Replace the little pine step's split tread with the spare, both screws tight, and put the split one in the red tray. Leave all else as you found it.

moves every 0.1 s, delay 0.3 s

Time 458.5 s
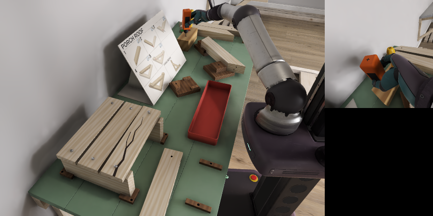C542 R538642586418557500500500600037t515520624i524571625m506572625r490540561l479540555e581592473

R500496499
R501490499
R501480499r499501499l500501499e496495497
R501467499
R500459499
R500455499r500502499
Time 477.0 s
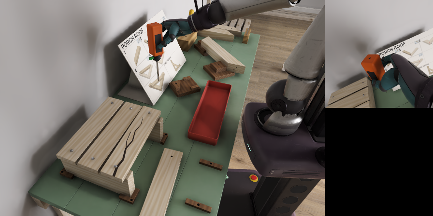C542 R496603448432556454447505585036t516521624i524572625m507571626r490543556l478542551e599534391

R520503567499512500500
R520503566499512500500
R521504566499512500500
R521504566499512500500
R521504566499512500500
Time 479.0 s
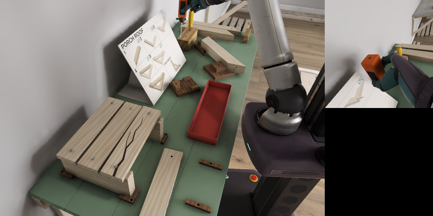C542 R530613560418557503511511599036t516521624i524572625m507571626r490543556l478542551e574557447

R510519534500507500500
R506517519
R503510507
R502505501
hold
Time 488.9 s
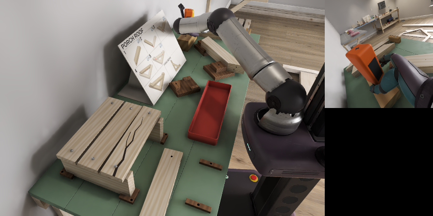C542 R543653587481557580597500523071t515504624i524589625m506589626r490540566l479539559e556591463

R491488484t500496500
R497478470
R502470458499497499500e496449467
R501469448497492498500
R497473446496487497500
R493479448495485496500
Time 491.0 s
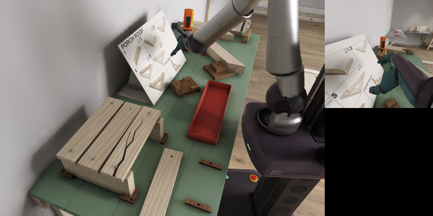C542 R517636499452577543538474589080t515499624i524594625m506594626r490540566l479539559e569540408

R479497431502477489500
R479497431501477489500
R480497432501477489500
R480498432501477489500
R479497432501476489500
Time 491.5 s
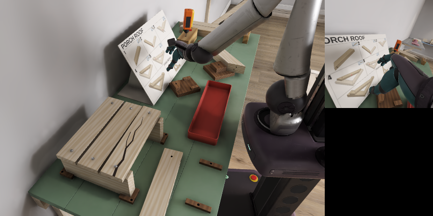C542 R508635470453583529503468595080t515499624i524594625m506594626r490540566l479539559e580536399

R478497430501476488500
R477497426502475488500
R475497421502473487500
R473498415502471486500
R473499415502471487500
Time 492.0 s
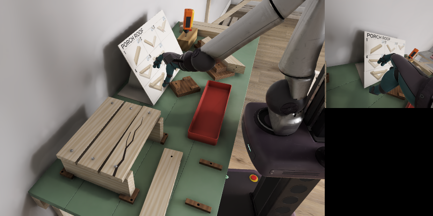C542 R498634441460590516466469589080t515499624i524594625m506594626r490540566l479539559e589534394

R474500418503472488500
R477502426503475490500
R480503435503478491500
R483505443504481493500
R485508449504482495500
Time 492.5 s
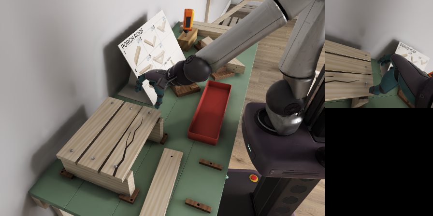C542 R487634407473596507430476567080t515499624i524594625m506594626r490540566l479539559e590534393

R487514453505483497500
R488521457505485498500
R491525467504488499500
R495524480
R499521492
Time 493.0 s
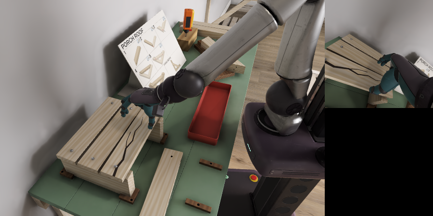C542 R479638384481598507413480544080t515499624i524594625m506594626r490540566l479539559e581535391

R501518499
R501514501t500506500i500495500m500496500
hold
Rt500506500i500495500m500495500
Rt500501500i500495500m500495500
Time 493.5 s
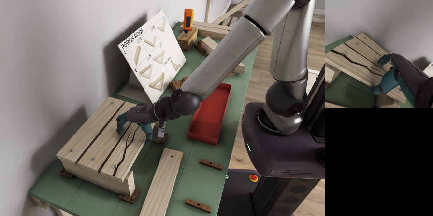C542 R477647378481598508409479537079t515499624i524594625m506594626r490540566l479539559e570538389

R501501501i500495500
Ri500495500
Ri500501500m500495500
Ri500501500
Rm500495500
hold
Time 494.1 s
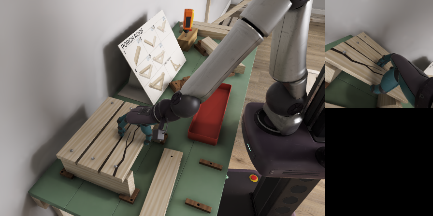C542 R477648378480598508409479537070t515503624i524587625m506590625r490540566l479539559e569539388

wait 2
Rt500507501i499497500m500497500
Rt501517500i499492500m500492499r500500498l500501498
Rt501527498i499487499m500488498r500500497l501500497
Rt502527497i499486499m500487498r500500497l501501497
Rt502527497i499485499m500489499r500500497l501501498
Rt502528496i499487499m500486498r500500497l501500498
Rr500500497l500500498
Rr500500497l500500498
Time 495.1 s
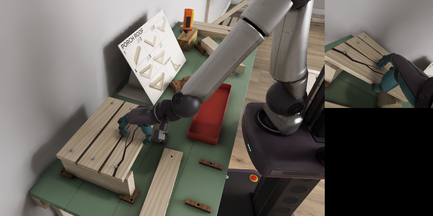C542 R477648377480598508409479536060t515509625i523582625m506585625r490540563l479539557e569539388

Rl500500498
Rr500501497l500501498
hold
R500500502
R500499502r499501499l500501499
R500497502
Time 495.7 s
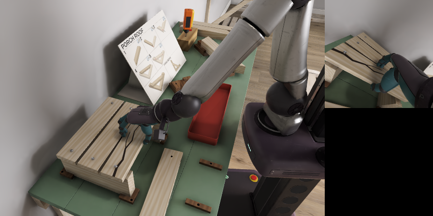C542 R477648377480598508409479536059t514509625i523582625m506584625r490540558l479540553e569539388

R500495502
R500494502r500502499
R500493501
R500492501
R500492501
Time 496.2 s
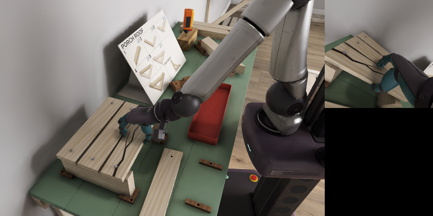C542 R477648377481598508409479537059t515509625i523582625m507584625r490542556l478542551e569538388

hold
hold
R501498501
hold
hold
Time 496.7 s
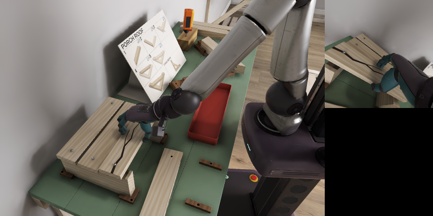C542 R477646378481598508409479537059t515509625i523582625m506584626r490543556l478542551e571538389

hold
hold
R501499502
R501499503
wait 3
R502491501
R503483503
R506476509500499500500
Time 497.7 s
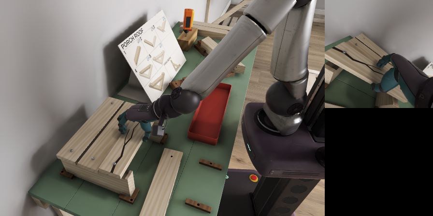C542 R477646378481598508409479537059t515509625i523582625m506584626r490543556l478542551e571538389

R510472518t500528496i500487499
R517469529
R522466537500500499500
R524464541
R523466540499500499500
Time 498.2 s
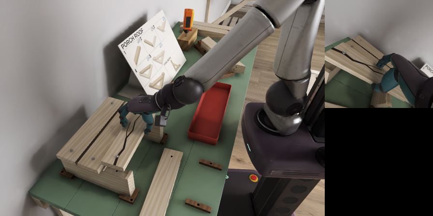C542 R479638381481598508409480536059t514509625i524582626m507585626r490543556l478542551e578536390

R516475528t504527496m499485496
hold
R504495506
hold
R501499501
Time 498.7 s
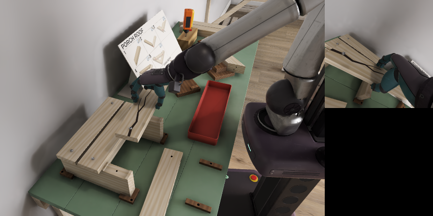C542 R488626396482598507409481537059t513509624i524582626m507585626r490543556l478542551e597534392

hold
B497499500
B488495500
B475489500
B462483500
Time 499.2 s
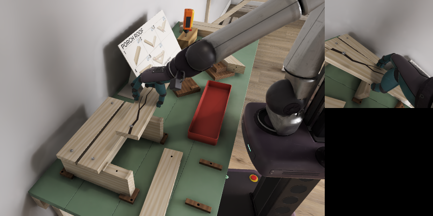C542 R488625396482598507409481536059t514509625i524582626m507585626r490543556l478542551e599534392

B452480500
Rt504527496 B446477500
B445476500
B446477500
B451479500
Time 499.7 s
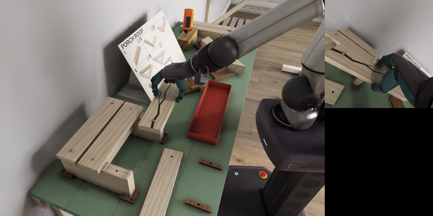C542 R507625403482598507409481536059t514509625i524582626m507585626r490543556l478542551e615534398

B459483500
B469487500
B482492500
hold
hold
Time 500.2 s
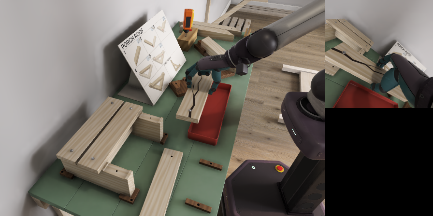C542 R534625412482598507409481536059t515509625i524582626m507585626r490543556l478542551e643534408

hold
hold
hold
hold
hold
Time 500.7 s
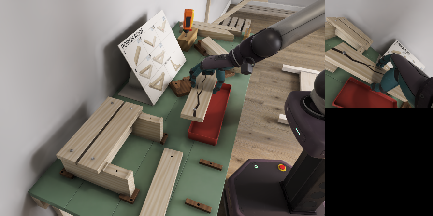C542 R536625413482598507409481536059t515509625i524582626m507585626r490543556l478542551e647534409

R508515514
R516530526
R520538532500500499500
R519536530
R518532526
R517530525
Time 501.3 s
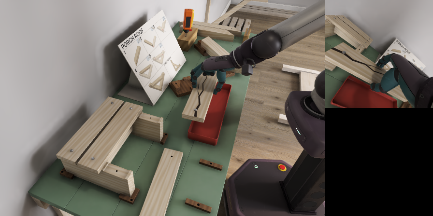C542 R538629416482598507409481536059t515509625i524582626m507585626r490543556l478542551e647534409

R516528523500500499500
R514527522
R514526521500499499500
R515528523e479502516
R517533527e474504525
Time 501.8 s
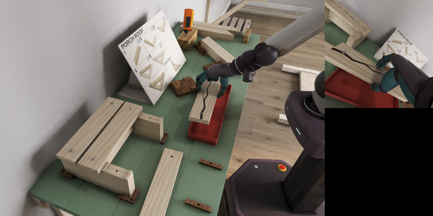C542 R546643427483598507409482536059t515509625i524582626m507585626r490543556l478542551e642534410

R518535529499500500500e472506533
R514526520e479506527
R508514510499499500500e489504515
hold
hold
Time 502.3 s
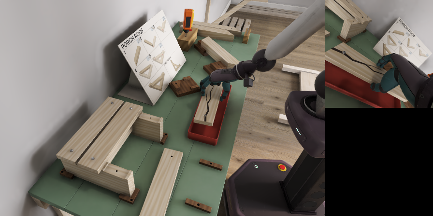C542 R552656438484599507408483536059t515509625i524582626m507585626r490543556l478542551e632535417

hold
hold
R501509500
R501519500
R501527500
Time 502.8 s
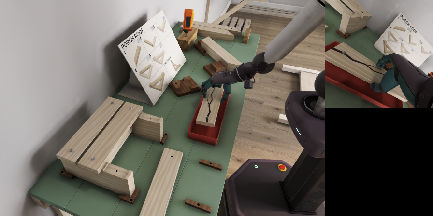C542 R554660440484599506408483535059t515509625i524582626m507585626r490543556l478542551e629536421

R500527500
R501523500
R501517500
R501513500
R501510500t502521498i499490499m499489497
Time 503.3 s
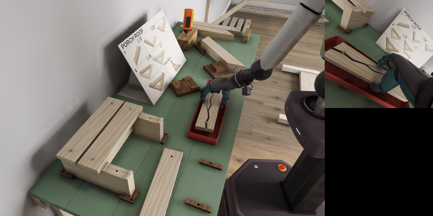C542 R554668440485599506408483535059t515509625i524582626m507585626r490543556l478542551e621539427

R501507500t501507500i500497500m500496499
Rt500499500i500501500m500501500
Rt500497500i500503500m500503500
Rt500495500i500505500m500506500
Ri500505500
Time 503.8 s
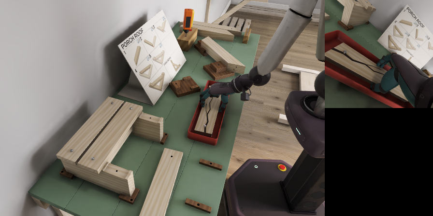C542 R554673440484599506408483535060t515508625i524582626m507585625r490543556l478542551e614543432

hold
Rt500494499m500507500
Rm500508500
Rt500493499m500509500
Rt500492499m500510500
Rt500491499
Rt500490499m500510501
Rt500489499
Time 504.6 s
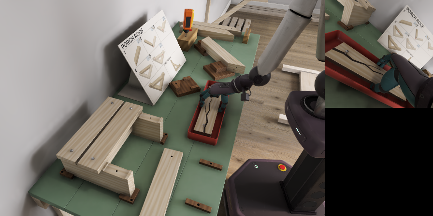C542 R554673440484598507408482535065t515508625i524588626m507587625r490543556l478542551e613543432

Rt500489499m500511501
R501495500t500488498m500512500
R501483500t500488498
R501471500t500487498m500513499
R502463500
R498464493t500491499i500509500m500511499r500498504l501498502
R490470479499500499500t500499501m500501500r500499503l501497503
R480480463t500502501m499497500r500498507l501498506
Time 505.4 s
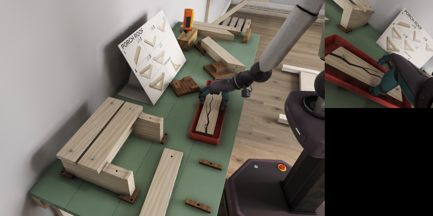C542 R554667440484599506408483535081t515497624i524588626m507598626r490543556l478542551e618540429

R473490449499499498500t500504501m499494500r500499504l500499505
R470499442r500500504
R469503439499499498500t500502500r500500502l500500502
R469505438499499498500r500500502
R468505437499499498500l500500502e468510482
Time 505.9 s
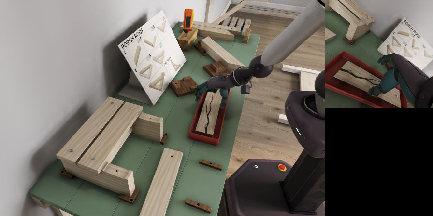C542 R547658428485599505408484535087t515495624i524597626m506598625r490541563l479539557e627536416

R466506434499499498500r500500501
R465506431499499498500r500499501
R464506430499499498500
R465506430499499498500
R466505432499499498500
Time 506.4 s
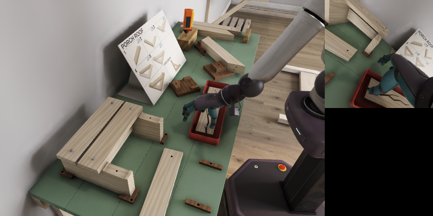C542 R532660402488599504407487534085t515497624i524597626m506597625r490541565l478539560e615539408

R467505435
R468505437499499499500
R469505439499499499500
R469504440499499499500
R468504439499499499500
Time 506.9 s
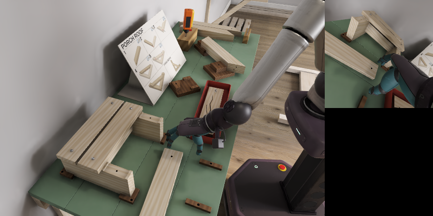C542 R517663374491600503406491533085t515497624i524597626m506597625r490540566l478539560e599547400

R474504449499499499500
R484502468
R494500486
hold
hold
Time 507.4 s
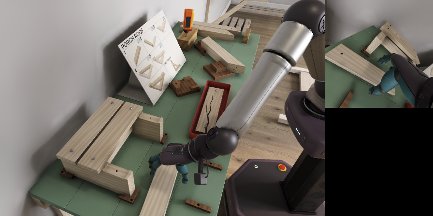C542 R504665350493600503405493531085t515497624i524597626m506597625r490540566l478539560e586559391

hold
R500499501500500500500
hold
R497504502
R491514504
R488520505
R491522504
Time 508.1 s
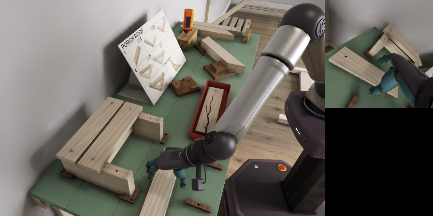C542 R502665348493600502405493531085t515497624i524597626m506597625r490540566l478539560e584561390

R496520503
R500519501
R501515501
hold
hold
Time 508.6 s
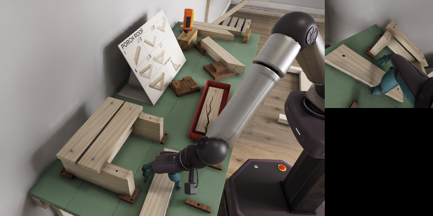C542 R499672349494600502405493531085t515497624i524597626m506597625r490540566l478539560e580566388

hold
Rt500506500i500497499m500495500
hold
Rt500506500i500496500m500495500
Rt500506500i500494500m500495500
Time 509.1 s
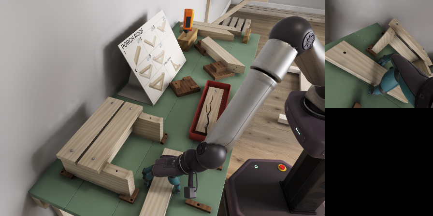C542 R499676349493600502405493531085t515497624i524596626m506597625r490540566l478539560e579568387

Rt500506500i500494500m500495500
Rt500505500i500495500m500495500
Rt499500500i500499500m500495500
Rt500508500i500496500m500497500l501500499
Rt501517499i499492500m500493499r500500497l501500497
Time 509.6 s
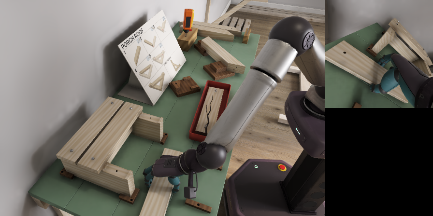C542 R499676349493600502405493531068t515506624i524588625m506588625r490540566l478539560e579568387

Rt501525498i499489500m500490499
Ri499489500r500500497l501500497
Rt501524498i499487500m500488499r500500497l501501497
hold
Rm500488498r500500497l500500498
Rr500501497l500500498
hold
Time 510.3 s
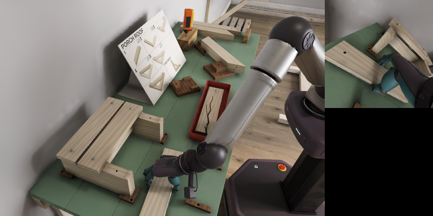C542 R499676349493600502405493531065t515508624i524587625m506587625r490540562l479539556e579568387

R501498501
R502488500r499501498l500501498
R503476500
R507463499
R511454499r500501499l500501499e519476510
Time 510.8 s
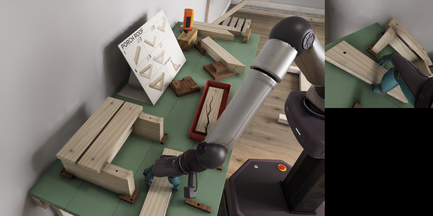C542 R499676349494600502405493531065t515507624i524587625m506587625r490541558l479540553e579568387

R509446501499501499500e520475513
R502440506499502498500e518477516
R492443513499503497500
R484451521499503497500
R474465531499503497500
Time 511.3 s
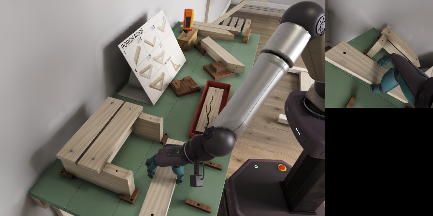C542 R501660349494600502405493532065t515507624i524587626m506587625r490542556l478541551e585561391

R466477541499503497500
R458487551499504498500
R455494555499504498500
R463500546
R475505533499502499500
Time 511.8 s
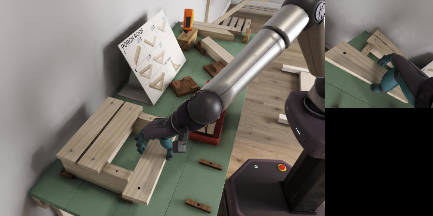C542 R492644360498600501407498536065t515507624i524587626m506587625r490542556l478541551e587556399

R487508517
R495508508
hold
hold
hold
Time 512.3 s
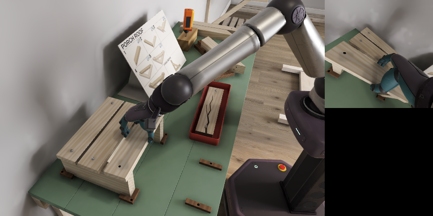C542 R480645375500600500408500539065t515507624i524587626m506587625r490542556l478541551e581562407

R501499501
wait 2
R502502501t502525497r500501500
R502504502500501500500
R502506502
R501506501t501518499i500491500m500492499
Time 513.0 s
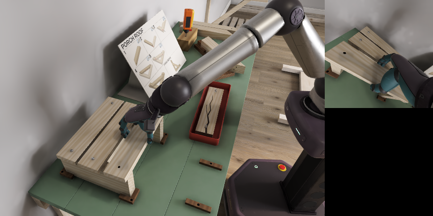C542 R480647375500600500408500539065t515507624i524587626m506587625r490542556l478541551e580563407

Rt500506500i500497500m500497500
Rt500499500i500501500m500501500
Rt500497500i500503500m500503500
Rt500496500i500504500m500504500
hold
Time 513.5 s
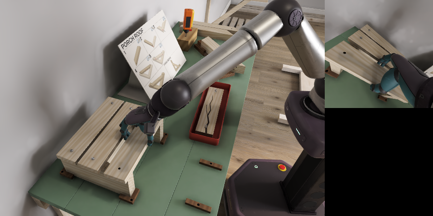C542 R480649376500600500408500540067t515506624i524588625m506588625r490543556l478541551e579563407

Rr500499502l500499501
Rr500500503l501498503
Rr500500503
Rr500500502
Rl500500501
Rr500499501l500500501
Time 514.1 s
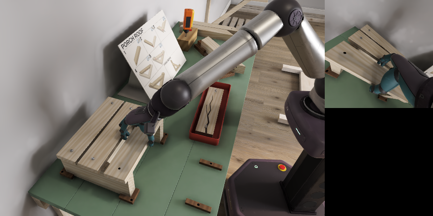C542 R480649375500600500408500540074t515502624i524591626m506591625r490543558l478540553e579564407

hold
Rr500499501
Rm500501500
R502498501502500504500
R502496501505500510500
R503493500507499516500e517485478
R504492500508499519500r500500502l500500502
R503493500506499517500r500499503l500500504
R500496501504499511500r500499503
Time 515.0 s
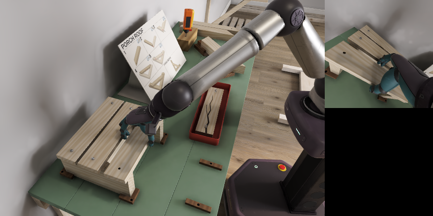C542 R480649376496600502409496540075t515502624i524591626m506592625r490541561l478539555e580562405

R497498503r500499503
R495499503l501500501
R495500504
R495500504
R495500504t500502500
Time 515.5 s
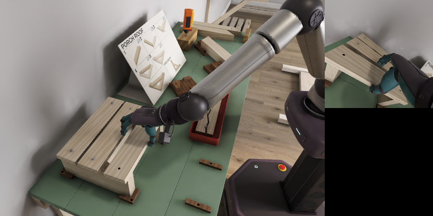C542 R480647376477597510411475538076t515501624i524591626m506592625r490540564l478539558e586558398

R495500503
R496500503t500503500
hold
hold
Rt500504501
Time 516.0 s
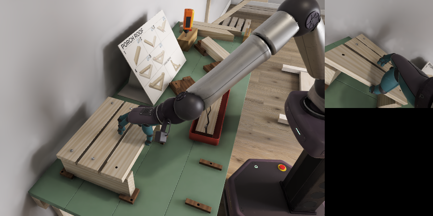C542 R477647377477597510411474538076t515500624i524591626m506592625r490540565l479539559e584559398

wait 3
R501499501t500505500
R503498500
R507495499t500502500i500495500m500494500r500500501l500500501
R510485500t500499500i500488500m500488500
R514475503m500488500
R528477513499501498500i500489500m500488500
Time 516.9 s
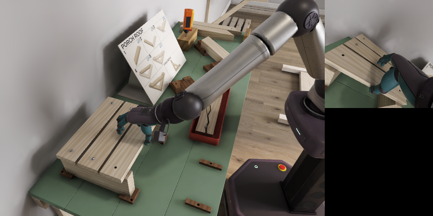C542 R477647377477597510411474538076t515501624i524591626m506592625r490540565l479539559e584560398

R542485523498501496500i500488500m500488500
R554494531497501494500i500488500m500488500
R558498534497500494500t500504500i500499499m500499499
R562501537498500493500t500513500i499498499m500498498r500501498l500500499
R565503539498500493500t500511500i500495500m500495500r500501500l500499500
